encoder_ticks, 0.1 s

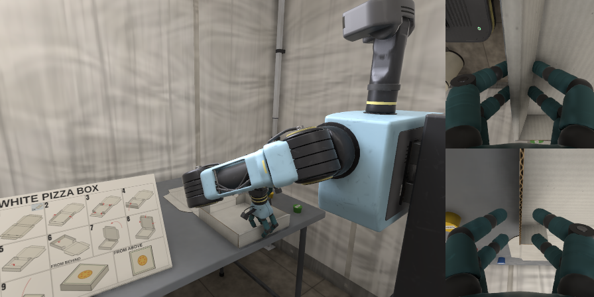R joints 60 34 -79 91 42 -72 -29, 574 -130 66, 45 -1 -89, 0 100 -2, 29, tips 19 -22 131, 19 23 131, -19 24 131, -19 -23 131. L joints 64 28 -93 101 67 -67 -105, 397 6 23, 0 -23 -97, 100 -1 0, 19, tips 18 21 130, 19 -14 129, -19 -14 129, -19 18 129. Torso joints 732. Base. Camera -218 662 548, 78 -58 -23, -60 -80 1
2734,2429,1150,3088,2520,1234,1721,29,19,-22,131,19,23,131,-19,24,131,-19,-23,131,2771,2364,987,3196,2809,1288,852,19,18,21,130,19,-14,129,-19,-14,129,-19,18,129,732,0,0,2048

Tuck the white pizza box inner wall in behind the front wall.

2752,2456,1163,3191,2614,1126,1746,30,19,-23,131,19,23,131,-19,24,131,-19,-23,131,2771,2364,987,3195,2810,1287,852,4,19,9,126,19,3,121,-19,3,121,-19,-1,122,732,0,0,2048
